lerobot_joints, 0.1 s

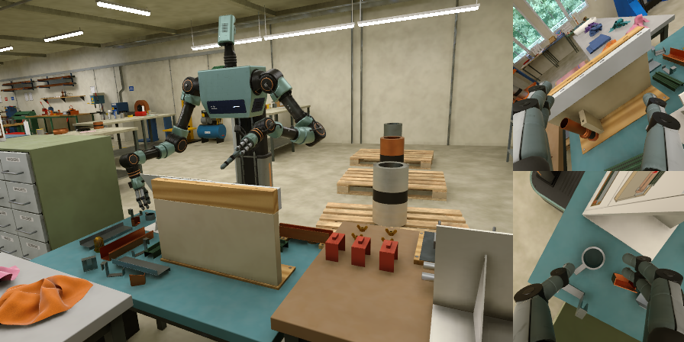R joints 10 18 78 30 -96 -38, 440 -316 87, -11 21 -97, 82 57 3, 69, tips 0 -43 145, 12 42 147, -12 42 147. L joints -15 36 130 17 -42 76, 536 287 365, 91 -14 -39, -34 -79 -52, 126, tips 0 75 145, 12 -74 147, -12 -74 147. Torso joints 817. Base. Camera 1595 1006 614, -84 -49 -23, -49 87 -6
{"right_j1.pos": 9.8, "right_j2.pos": 18.0, "right_j3.pos": 78.3, "right_j4.pos": 29.5, "right_j5.pos": -95.8, "right_j6.pos": -37.9, "right_grip.pos": 54, "right_thumb_x.pos": 0.0, "right_thumb_y.pos": -43.4, "right_thumb_z.pos": 145.5, "right_index_x.pos": 11.5, "right_index_y.pos": 42.2, "right_index_z.pos": 146.8, "right_middle_x.pos": -11.5, "right_middle_y.pos": 42.4, "right_middle_z.pos": 146.8, "left_j1.pos": -15.4, "left_j2.pos": 35.6, "left_j3.pos": 129.7, "left_j4.pos": 16.6, "left_j5.pos": -42.4, "left_j6.pos": 76.1, "left_grip.pos": 100, "left_thumb_x.pos": 0.0, "left_thumb_y.pos": 75.1, "left_thumb_z.pos": 145.5, "left_index_x.pos": 11.5, "left_index_y.pos": -74.1, "left_index_z.pos": 146.5, "left_middle_x.pos": -11.5, "left_middle_y.pos": -74.1, "left_middle_z.pos": 146.5, "t1.pos": 817.0, "forward.pos": 0.0, "left.pos": 0.0, "turn_left.pos": 0.0}

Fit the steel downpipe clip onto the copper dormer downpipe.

{"right_j1.pos": 10.6, "right_j2.pos": 17.0, "right_j3.pos": 74.6, "right_j4.pos": 28.8, "right_j5.pos": -96.3, "right_j6.pos": -39.7, "right_grip.pos": 55, "right_thumb_x.pos": 0.0, "right_thumb_y.pos": -43.7, "right_thumb_z.pos": 145.5, "right_index_x.pos": 11.5, "right_index_y.pos": 42.5, "right_index_z.pos": 146.8, "right_middle_x.pos": -11.5, "right_middle_y.pos": 42.8, "right_middle_z.pos": 146.7, "left_j1.pos": -15.6, "left_j2.pos": 35.8, "left_j3.pos": 129.9, "left_j4.pos": 16.4, "left_j5.pos": -42.3, "left_j6.pos": 76.4, "left_grip.pos": 100, "left_thumb_x.pos": 0.0, "left_thumb_y.pos": 75.2, "left_thumb_z.pos": 145.4, "left_index_x.pos": 11.5, "left_index_y.pos": -74.1, "left_index_z.pos": 146.5, "left_middle_x.pos": -11.5, "left_middle_y.pos": -74.1, "left_middle_z.pos": 146.5, "t1.pos": 817.0, "forward.pos": -0.1, "left.pos": 0.0, "turn_left.pos": 0.0}
